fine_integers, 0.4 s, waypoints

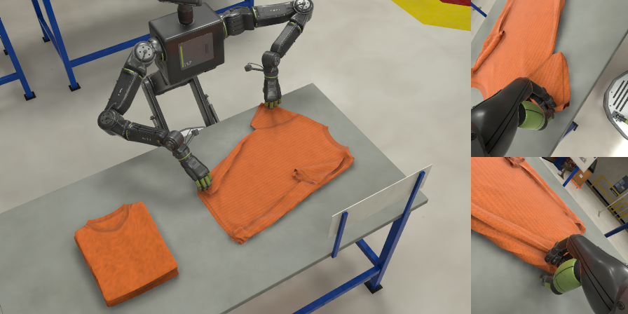R 554 -230 16, 6 2 -100, 93 37 7, 25, tips 15 29 124, 21 67 125, 4 70 125, -12 69 122, -28 71 110. L 316 234 31, -24 11 -97, -87 41 26, 0, tips 15 -47 121, 22 -58 125, 4 -57 124, -13 -53 122, -27 -55 109. Base. Camera 1750 -748 1721, -56 32 -77, 50 86 -1
55390,-23019,1574,17405,25696,842,2521,1506,2865,12382,2071,6748,12475,391,7023,12454,-1235,6925,12155,-2770,7095,10966,31589,23413,3091,15967,-25156,-3337,0,1513,-4660,12119,2204,-5849,12526,403,-5690,12424,-1254,-5332,12192,-2731,-5502,10901,0,0,0

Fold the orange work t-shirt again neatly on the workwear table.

55564,-22905,1383,17449,25709,740,321,1660,4586,11897,2070,5909,12282,391,6671,12376,-1234,6477,12158,-2779,6673,10968,31592,23404,3088,15967,-25150,-3342,0,1746,-5592,11689,2075,-4768,12126,425,-5396,12290,-1253,-5306,12184,-2724,-5498,10902,-7,8,-3
